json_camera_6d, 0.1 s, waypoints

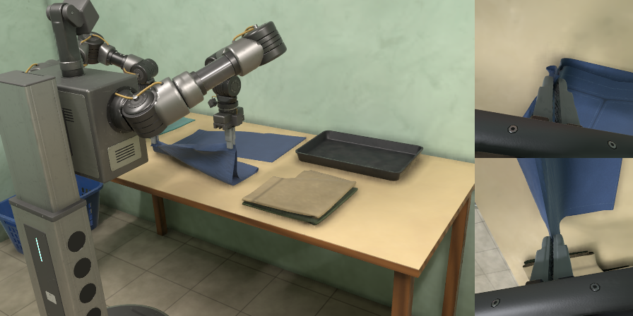R -22 -46 1752, 7 92 39, 59 -35 73, 2. L -331 -72 2072, 6 92 40, 59 -35 73, 5. Base. Camera 797, -6 -92 -39
{"right": {"position": [-0.022, -0.046, 1.752], "rotation": [-0.807, -0.182, 0.562, 0.587, -0.353, 0.728], "gripper": 0.002}, "left": {"position": [-0.331, -0.072, 2.072], "rotation": [-0.807, -0.194, 0.558, 0.588, -0.352, 0.728], "gripper": 0.005}, "base": [0.000, 0.000, 0.000]}

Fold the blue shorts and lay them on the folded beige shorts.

{"right": {"position": [-0.005, -0.084, 1.764], "rotation": [-0.809, -0.185, 0.559, 0.585, -0.353, 0.730], "gripper": 0.000}, "left": {"position": [-0.327, -0.087, 2.074], "rotation": [-0.809, -0.179, 0.560, 0.585, -0.351, 0.731], "gripper": 0.000}, "base": [0.000, 0.000, 0.000]}
